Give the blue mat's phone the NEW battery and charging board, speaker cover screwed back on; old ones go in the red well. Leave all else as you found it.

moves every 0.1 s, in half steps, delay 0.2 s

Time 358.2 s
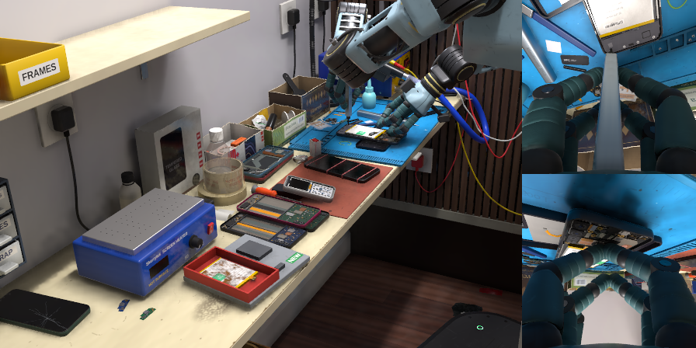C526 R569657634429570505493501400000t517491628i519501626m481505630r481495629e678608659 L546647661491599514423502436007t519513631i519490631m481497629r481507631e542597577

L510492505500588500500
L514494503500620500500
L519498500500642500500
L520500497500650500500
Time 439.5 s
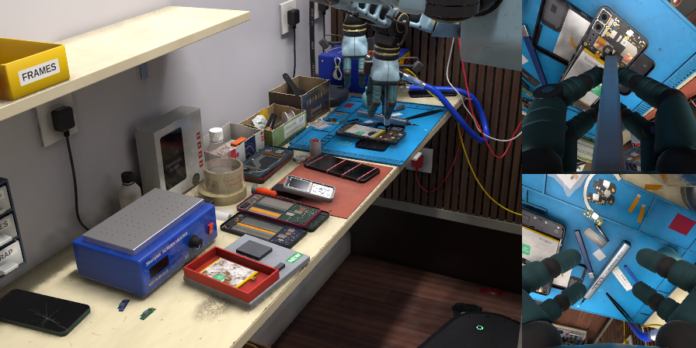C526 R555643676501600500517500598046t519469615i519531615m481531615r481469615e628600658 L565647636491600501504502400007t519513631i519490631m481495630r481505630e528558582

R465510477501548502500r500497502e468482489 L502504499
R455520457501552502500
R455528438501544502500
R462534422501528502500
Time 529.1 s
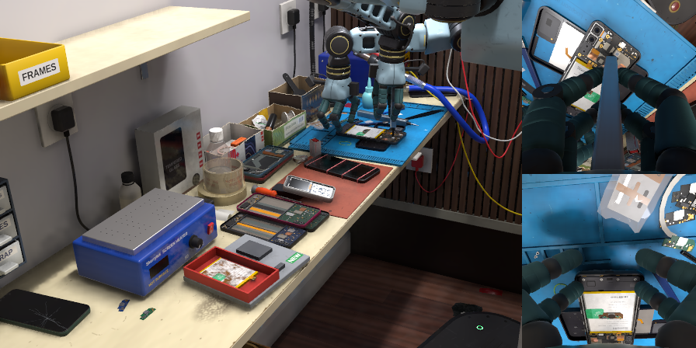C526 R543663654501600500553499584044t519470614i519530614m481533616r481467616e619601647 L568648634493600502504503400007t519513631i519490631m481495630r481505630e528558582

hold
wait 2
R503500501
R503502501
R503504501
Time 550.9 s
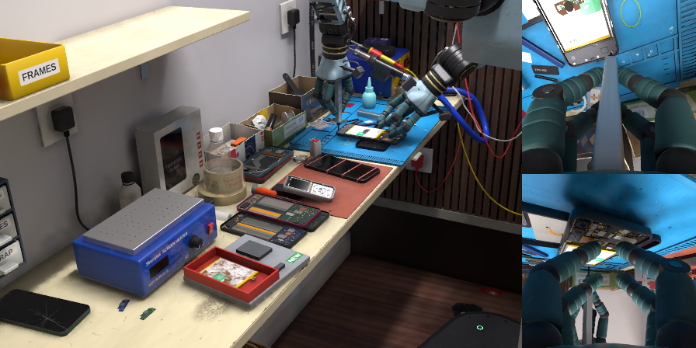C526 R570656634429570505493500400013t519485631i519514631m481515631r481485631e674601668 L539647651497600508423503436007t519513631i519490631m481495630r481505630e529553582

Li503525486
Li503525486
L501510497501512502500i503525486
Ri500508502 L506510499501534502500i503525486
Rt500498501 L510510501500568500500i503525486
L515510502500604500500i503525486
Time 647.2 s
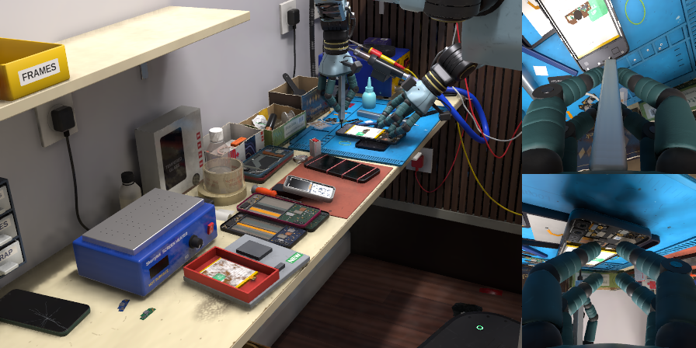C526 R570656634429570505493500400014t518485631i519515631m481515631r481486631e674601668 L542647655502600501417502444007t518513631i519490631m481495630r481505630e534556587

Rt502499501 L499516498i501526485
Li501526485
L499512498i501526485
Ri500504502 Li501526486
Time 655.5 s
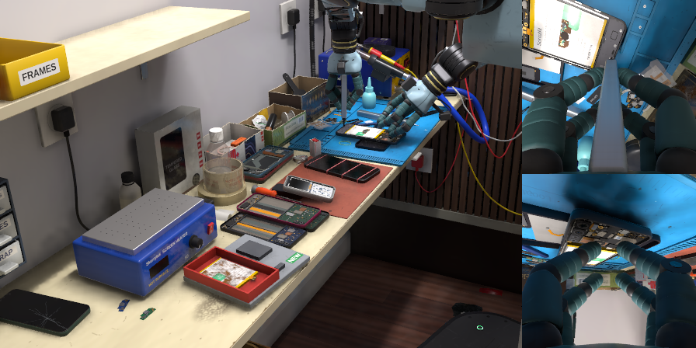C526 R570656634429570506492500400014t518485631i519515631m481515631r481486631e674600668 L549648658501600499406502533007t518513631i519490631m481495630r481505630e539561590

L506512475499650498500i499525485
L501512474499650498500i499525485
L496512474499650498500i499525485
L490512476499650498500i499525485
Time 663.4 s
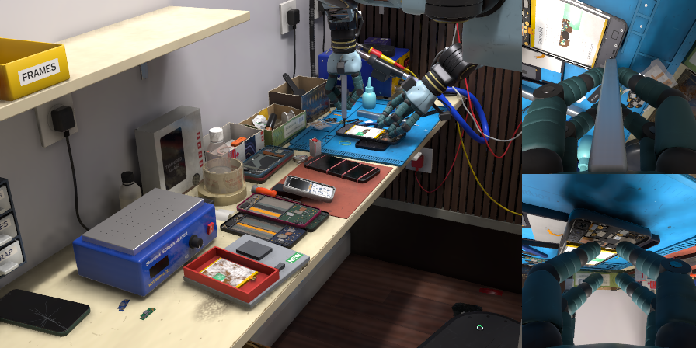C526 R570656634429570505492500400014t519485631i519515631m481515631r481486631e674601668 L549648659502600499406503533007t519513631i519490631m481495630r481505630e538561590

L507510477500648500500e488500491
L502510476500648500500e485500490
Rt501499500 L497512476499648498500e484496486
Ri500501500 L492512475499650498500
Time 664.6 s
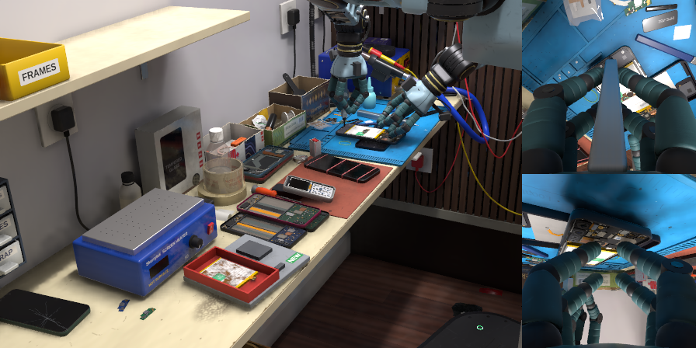C526 R570656634429570506492500400014t519485631i519515631m481515631r481486631e674601668 L547648650496600500596503526007t519513631i519490631m481495630r481505630e531560584

L478510511498650501500
L481510514498648501500
L484510517498648501500
Ri500502502 L488510519498644501500
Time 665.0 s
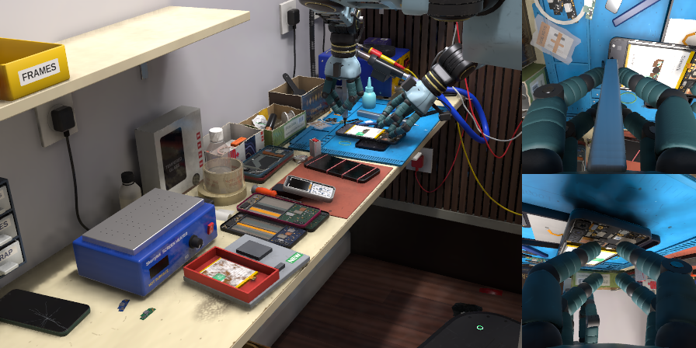C526 R570656634429570506492500400014t519485631i519515631m481515631r481486631e674601668 L543648651498600503583503445007t519514631i519491631m481495630r481505630e529562582

L493510516501626502500
L497510514501598502500
L498504508501562502500
L500496504499528503500e505492504
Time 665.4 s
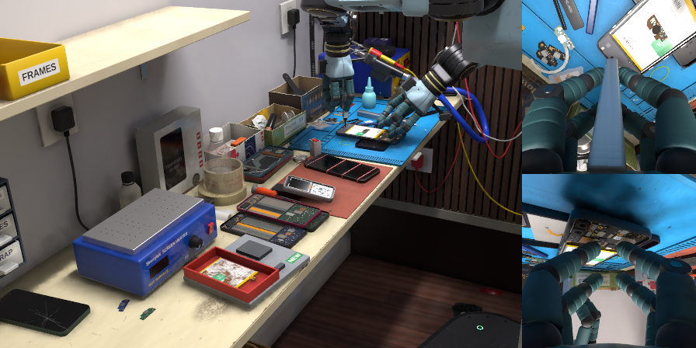C526 R570656634429570506492500400014t519485631i519515631m481515631r481486631e674601668 L542648654500600503518503402007t519514631i519491631m481495630r481505630e530565583

L499494498499488503500
L498492492501452502500
L501492486500410500500
Ri500502501 L505494481500378500500
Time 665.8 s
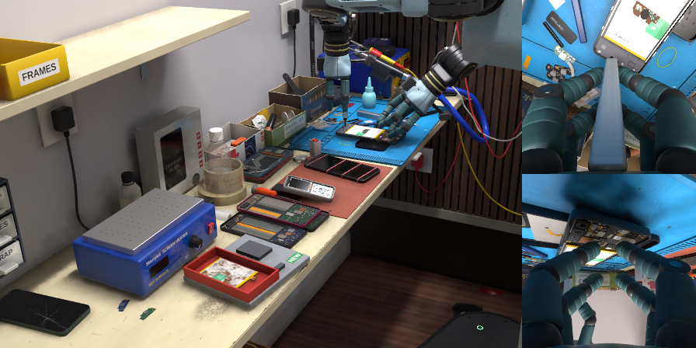C526 R570656634429570505492500400014t519485631i519515631m481515631r481486631e674601668 L542647656501600503494503400007t519513631i519490631m481495630r481505630e530564583

L511498479500358500500
L514500480500350500500e499482498
Rt501500501 L516500483500348500500e504486507
L521500488500346500500e509484506
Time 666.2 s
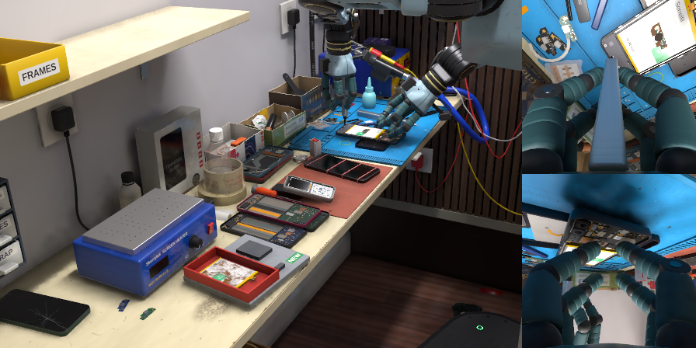C526 R570656634429570505492500400014t519485631i519515631m481515631r481486631e674601668 L542646653498600503551503414007t519513631i519490631m481495630r481505630e529562582

Ri500502501 L521498492500346500500
L523498495500346500500
L522502501500346500500
Rt501499500 L520502506502348499500
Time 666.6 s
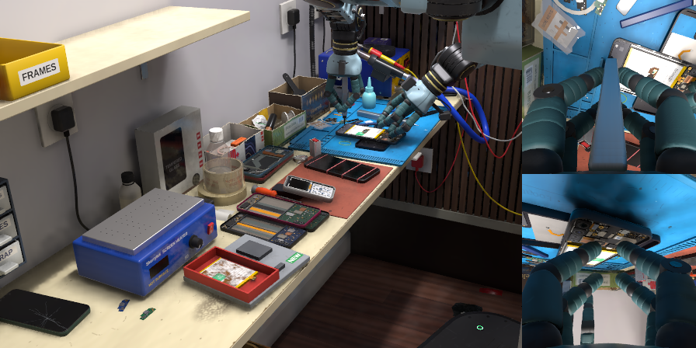C526 R570656634429570506492500400014t519486631i519515631m481515631r481486631e674600668 L545646650497600501599503485007t519513631i519490631m481495630r481505630e530559583

L519502512502348499500
L517500516501348502500e521498515
L513498518500346500500e524496520
L507498519500346500500
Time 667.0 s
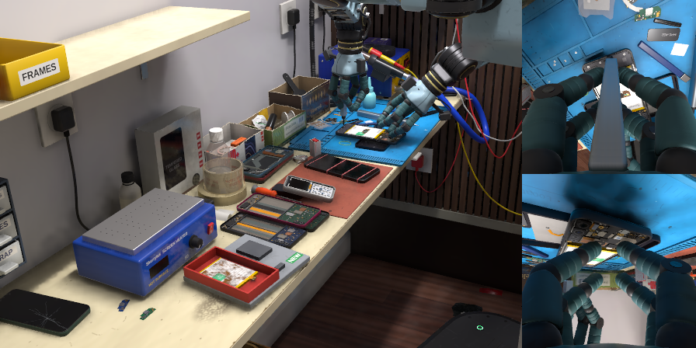C526 R570656634429570506492500400014t519485631i519515631m481515631r481486631e674600668 L549647651497600498575503566007t519513631i519490631m481495630r481505630e532560585

L504498521500346500500
L496498521500348500500
L494500520501348502500
L487500517501348502500
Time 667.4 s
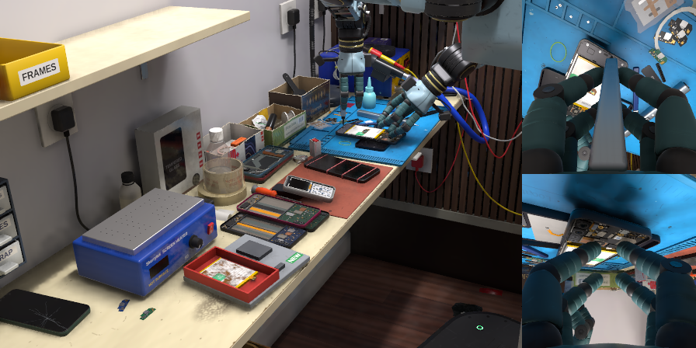C526 R570656634429570505492500400014t519485631i519515631m481515631r481486631e674601668 L551646654500600497496503600007t519513631i519490631m481495630r481505630e536559588

L485500514503346501500
L480498510502346499500
Ri500502500 L478498506502346499500
L476498503500348500500
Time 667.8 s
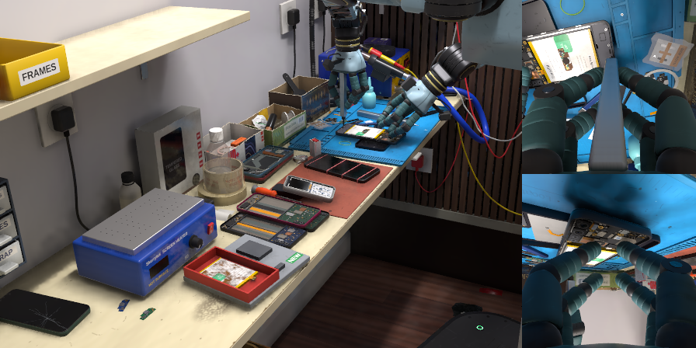C526 R570656634429570505492500400014t519485631i519515631m481515631r481486631e674601668 L550647658501600498421502561007t519513631i519490631m481495630r481505630e538560590

L478500499500348500500
Ri500501501 L481500495500356500500e496482498
Rt501498501e498502497 L486504492502396499500e499486498
L490506495501442497500
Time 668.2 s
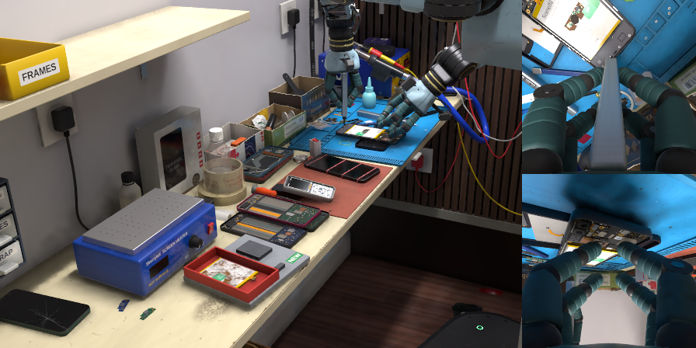C526 R570656634429570506492500400014t519486631i519516631m481515631r481486631e674601668 L546646659502600500402502478007t519513631i519490631m481495630r481505630e537558590

L495512496
Ri500501501 L499516498
hold
hold
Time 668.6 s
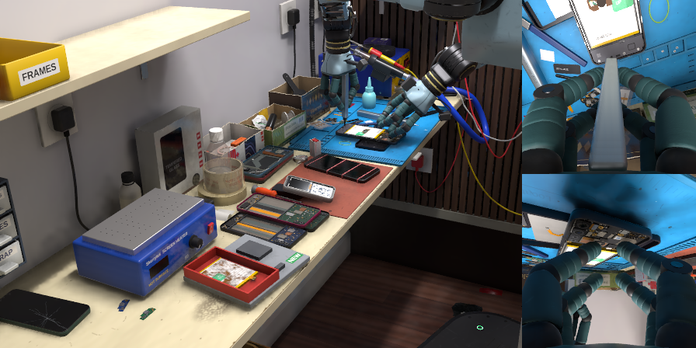C526 R570656634429570506492500400014t519485631i519515631m481515631r481486631e674601668 L544647659503600502422503437007t519513631i519490631m481495630r481505630e537557589

hold
L503510501500524500500
L507510503501552502500e500522500
L512510504501590502500e502526499
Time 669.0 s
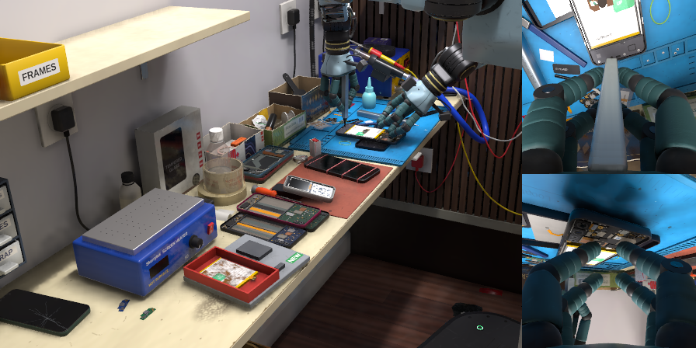C526 R570656634429570506492500400014t519485631i519515631m481515631r481486631e674601668 L544648659503600502423504436007t519513631i519490631m481495630r481505630e537558589

L515510502501618502500
L521510499500638500500
L523510495500646500500
L523510491500650500500
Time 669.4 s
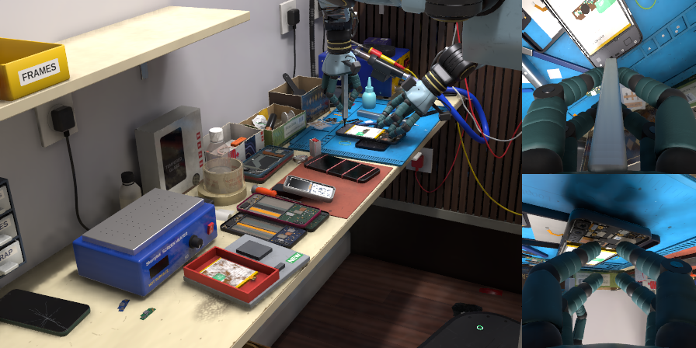C526 R570656634429570506492500400014t519485631i519515631m481515631r481486631e674601668 L546648659503600500404503472007t519513631i519490631m481495630r481505630e538561590

L519510489500650500500
L517510485500650500500
L512510481500650500500
L508510479500650500500
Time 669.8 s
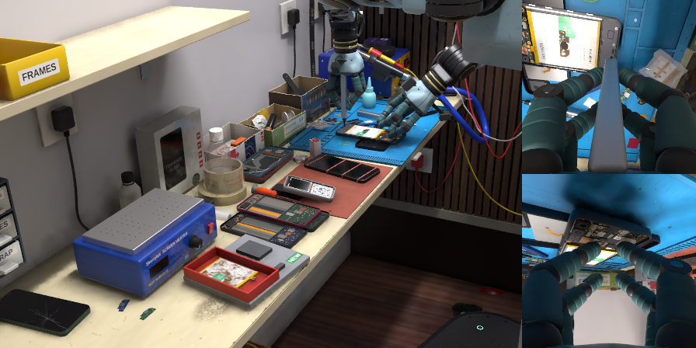C526 R570656634429570506492500400014t519485631i519515631m481515631r481486631e674601668 L550648658502600497415503552007t519513631i519490631m481495630r481505630e538562590

L503510475500650500500
L499510475500650500500
Ri500501502 L493510476500650500500
L486510478499650498500
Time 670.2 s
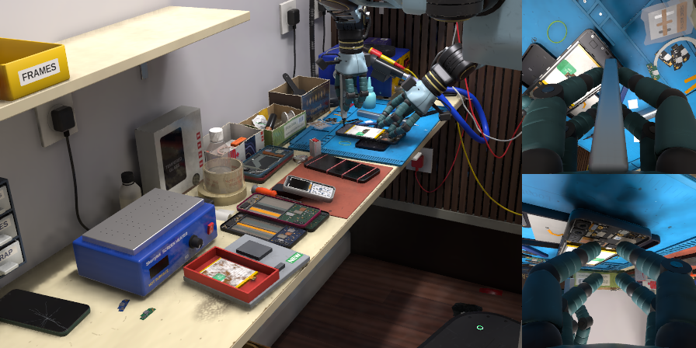C526 R570656634429570506492500400014t519485631i519515631m481515631r481486631e674601668 L551648655499600496482503598007t519513631i519490631m481495630r481505630e537562589

L483510480499650498500
Ri500502501 L478510483499650498500e479496480
Ri500503501 L476510487499650498500
Rt501500500 L476510491498650501500
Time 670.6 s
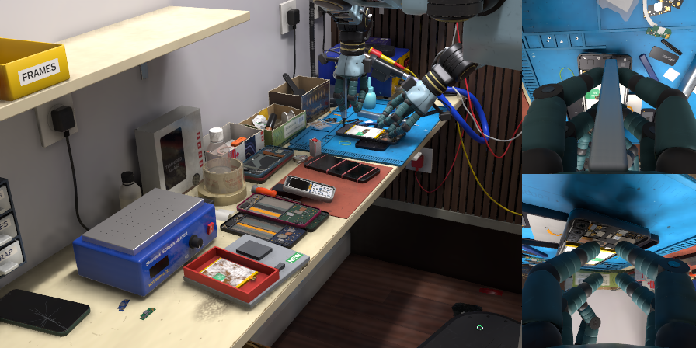C526 R570656634429570505492500400014t519484631i519514631m481515631r481486631e674601668 L550648651497600498562503578007t519513631i519490631m481495630r481505630e533562586

L475510497498650501500
Ri500503501 L475510501498650501500
L476510507498650501500
Rt501500500 L478510511498648501500
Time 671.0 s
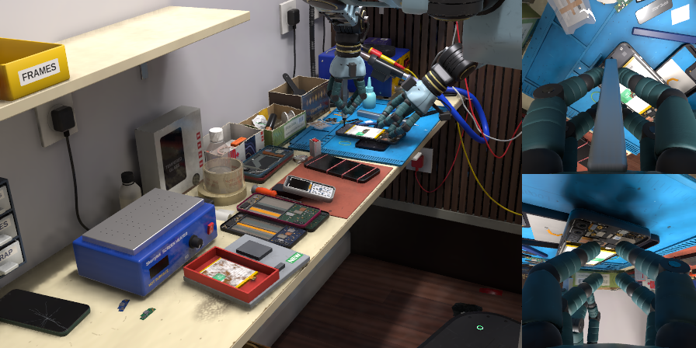C526 R570656634429570505492500400014t519484631i519514631m481515631r481486631e674601668 L546648650496600501600504505007t519513631i519490631m481495630r481505630e530561583

Ri500503501 L482510516498648501500
L484510519498650501500
Ri500503501 L489510521498646501500
L494510518498626501500
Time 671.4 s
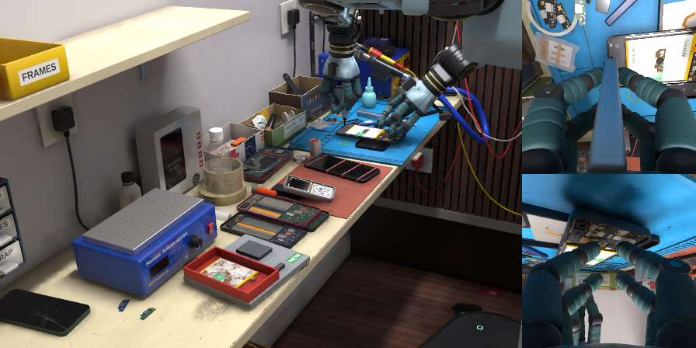C526 R570656634429570506492500400014t519485631i519515631m481515631r481486631e674601668 L543648652498600503570504429007t519513631i519490631m481496629r481504630e529563582

Ri500503501 L497510511501600502500
L499502505501562502500
L500496500501528502500
L500492496498488501500
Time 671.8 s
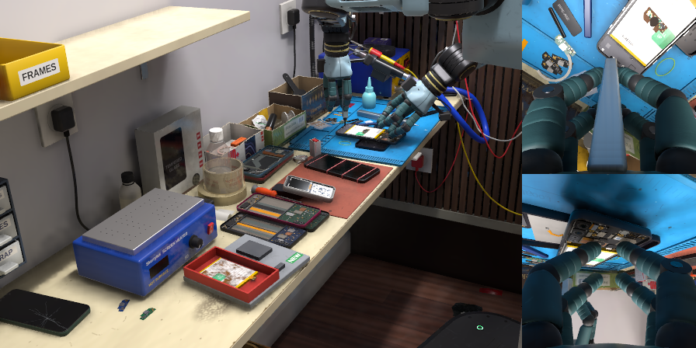C526 R570657634429570506492500400014t519485631i519515631m481515631r481486631e674601668 L542648655501600503504503400007t519513631i519490631m481496630r481505630e530565583

L499490491498454501500
Rt501499501 L500492484500412500500e491478494
L503494477500380500500e490476492
L509498476500358500500
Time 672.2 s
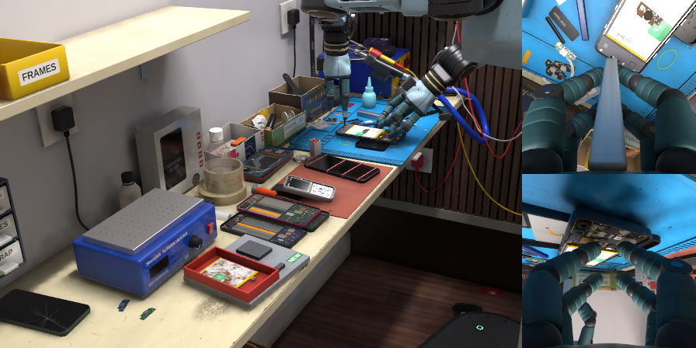C526 R570656634429570505492500400014t519485631i519515631m481515631r481486631e674601668 L541647655501600503502503400007t519513631i519490631m481495630r481505630e529565583

Ri500502501 L513498478500350500500
L517500482500346500500
L519500486500346500500i501524486
L523500491500346500500
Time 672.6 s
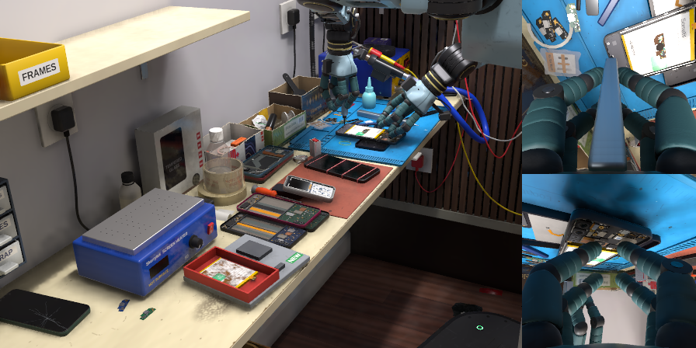C526 R570656634429570506492500400014t519486631i519516631m481515631r481486631e674600668 L542646652498600503568504427007t519513631i519490631m481495630r481505630e528561582

L523498495500348500500
Rt501498501 L523498503500348500500e518496517
L521500508502348499500e520498521
L519500512500346500500e523500523
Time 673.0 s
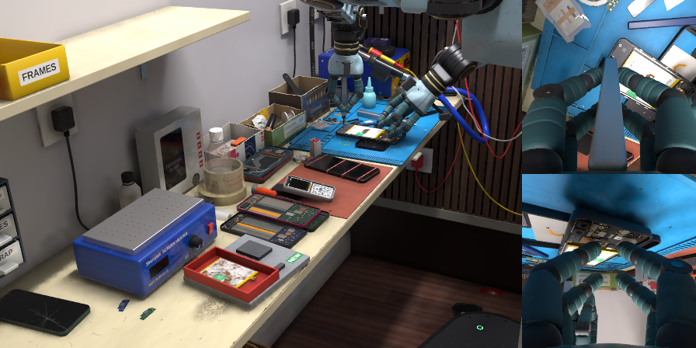C526 R570656634429570506492500400014t519486631i519516631m481515631r481486631e674600668 L546646650496600500600504506007t519513631i519490631m481495630r481505630e529560583

L517500516500346500500i501524486e523502519
Ri500501501 L512498521500346500500i501524486e526500519
L511500522501348502500i501524486e525502518
L504502521501348502500i501524486
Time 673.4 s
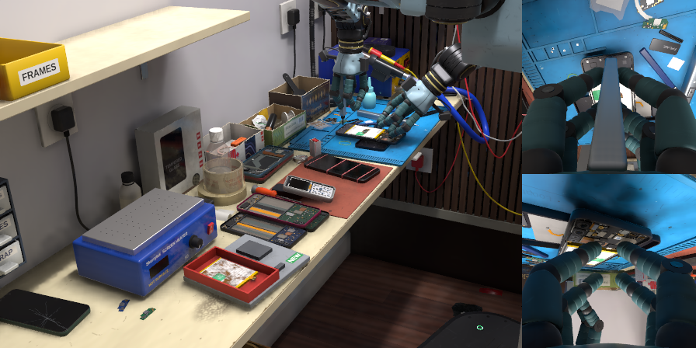C526 R570656634429570506492500400014t519485631i519515631m481515631r481486631e674601668 L549646651497600498559504581007t519513631i519490631m481495630r481505630e533560586

Rt500498501 L497502523501346502500i501524486
L490500522502346499500i501524486
L485500518502346499500i501524486
Rt501498501 L483500515502348499500i501524486
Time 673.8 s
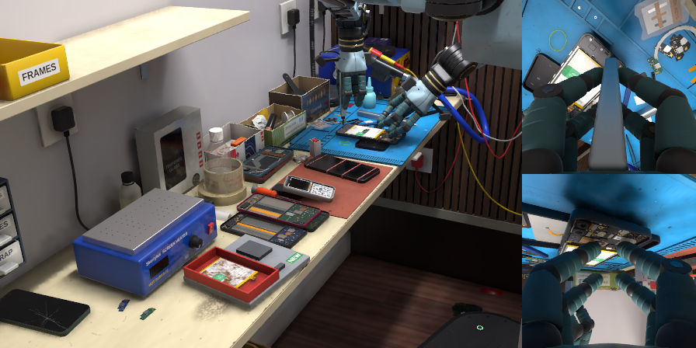C526 R570656634429570506492500400014t519485631i519515631m481515631r481486631e674601668 L551646655500600496475503597007t519513631i519490631m481495630r481505630e537561589

L481500511500348500500i501524486
L479500508500348500500i501524486
L478498502500346500500i501524486
L476498496500346500500i502524486
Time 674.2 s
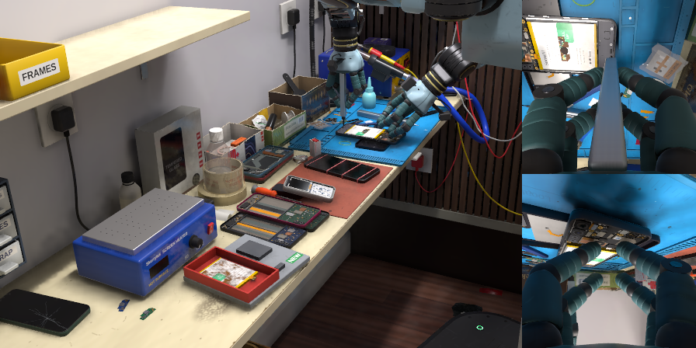C526 R570656634429570506492500400014t518485631i519515631m481515631r481486631e674601668 L549647658503600498410503543007t519513631i519490631m481495630r481505630e538561590

L477500493500354500500i502524486e492476495
L483504492500396500500i502524486e498484497
L491508496500444500500i502524486
L496512498i502524486
